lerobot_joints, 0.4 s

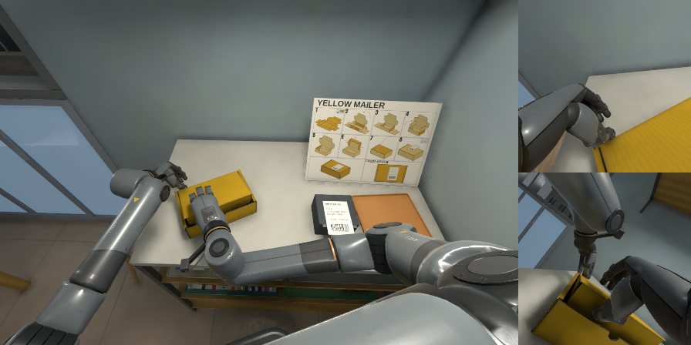R joints 26 29 -78 99 -46 -68 99, 508 38 108, 59 7 -80, 80 10 60, 43, tips 18 18 124, 26 77 125, 6 77 124, -15 78 121. L joints 24 21 -31 81 27 -47 45, 660 92 66, 2 -45 -89, -100 -5 0, 21, tips 17 -28 125, 25 -65 125, 6 -65 125, -14 -65 121. Torso joints 792. Base. Head -17 50. Camera 122 -23 693, 61 -19 -77, -29 -96 0
{"right_j1.pos": 26.3, "right_j2.pos": 29.0, "right_j3.pos": -77.9, "right_j4.pos": 98.7, "right_j5.pos": -45.9, "right_j6.pos": -67.8, "right_j7.pos": 98.5, "right_grip.pos": 44, "right_thumb_x.pos": 17.9, "right_thumb_y.pos": 18.2, "right_thumb_z.pos": 123.6, "right_index_x.pos": 26.3, "right_index_y.pos": 77.1, "right_index_z.pos": 124.7, "right_middle_x.pos": 5.6, "right_middle_y.pos": 77.5, "right_middle_z.pos": 124.4, "right_ring_x.pos": -15.3, "right_ring_y.pos": 77.8, "right_ring_z.pos": 120.9, "left_j1.pos": 24.3, "left_j2.pos": 21.4, "left_j3.pos": -31.1, "left_j4.pos": 81.2, "left_j5.pos": 27.1, "left_j6.pos": -46.7, "left_j7.pos": 44.9, "left_grip.pos": 22, "left_thumb_x.pos": 17.0, "left_thumb_y.pos": -27.7, "left_thumb_z.pos": 124.5, "left_index_x.pos": 25.1, "left_index_y.pos": -65.0, "left_index_z.pos": 124.7, "left_middle_x.pos": 5.6, "left_middle_y.pos": -65.2, "left_middle_z.pos": 124.8, "left_ring_x.pos": -14.2, "left_ring_y.pos": -65.3, "left_ring_z.pos": 121.1, "t1.pos": 792.1, "forward.pos": 0.0, "left.pos": 0.0, "turn_left.pos": 0.0, "pan.pos": -16.9, "tilt.pos": 50.1}

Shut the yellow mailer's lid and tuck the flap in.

{"right_j1.pos": 27.0, "right_j2.pos": 29.4, "right_j3.pos": -77.4, "right_j4.pos": 101.1, "right_j5.pos": -38.4, "right_j6.pos": -68.2, "right_j7.pos": 94.3, "right_grip.pos": 48, "right_thumb_x.pos": 17.5, "right_thumb_y.pos": 16.6, "right_thumb_z.pos": 124.7, "right_index_x.pos": 26.2, "right_index_y.pos": 79.6, "right_index_z.pos": 124.7, "right_middle_x.pos": 5.6, "right_middle_y.pos": 79.9, "right_middle_z.pos": 124.3, "right_ring_x.pos": -15.3, "right_ring_y.pos": 80.3, "right_ring_z.pos": 120.9, "left_j1.pos": 23.6, "left_j2.pos": 21.3, "left_j3.pos": -31.2, "left_j4.pos": 81.2, "left_j5.pos": 26.7, "left_j6.pos": -46.2, "left_j7.pos": 45.0, "left_grip.pos": 32, "left_thumb_x.pos": 14.0, "left_thumb_y.pos": -17.8, "left_thumb_z.pos": 124.4, "left_index_x.pos": 24.9, "left_index_y.pos": -65.4, "left_index_z.pos": 124.1, "left_middle_x.pos": 5.6, "left_middle_y.pos": -64.9, "left_middle_z.pos": 125.0, "left_ring_x.pos": -14.7, "left_ring_y.pos": -65.2, "left_ring_z.pos": 121.2, "t1.pos": 791.2, "forward.pos": 0.0, "left.pos": 0.0, "turn_left.pos": 0.0, "pan.pos": -16.8, "tilt.pos": 50.0}
